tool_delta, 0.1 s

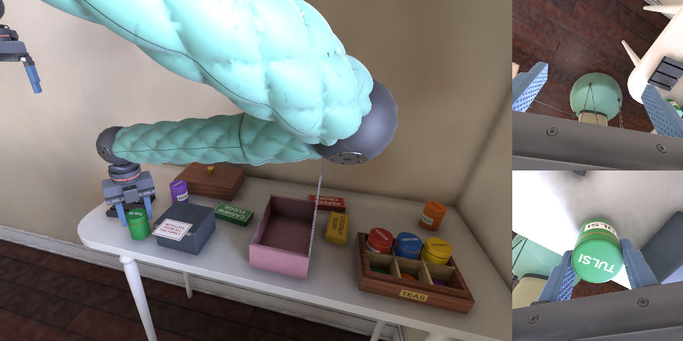R -311 443 549, -1 100 0, 87 0 50, 51. L -685 154 764, 0 100 0, 100 0 1, 110. Base. Camera 505, 1 47 88, 100 -1 0

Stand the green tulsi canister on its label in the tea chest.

R498502471500500500491 L500500500 B500500500
